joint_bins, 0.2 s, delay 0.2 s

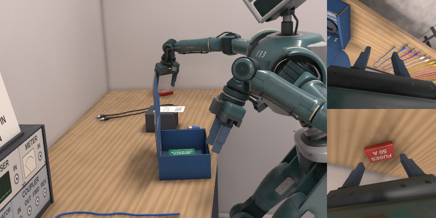R joints 87 73 -91 51 -100 70 -143, 471 -709 48, 19 -28 -94, 83 55 0, 86. L joints 129 113 -102 139 -96 98 -144, 297 421 152, 41 7 -91, -19 98 -1, 51. Torso joints 294. Base. Camera 359 1618 595, 5 -96 -28, -100 -4 -5

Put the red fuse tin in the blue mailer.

125 127 128 127 129 125 128 184 128 128 128 128 128 128 128 118 128 128 128 128
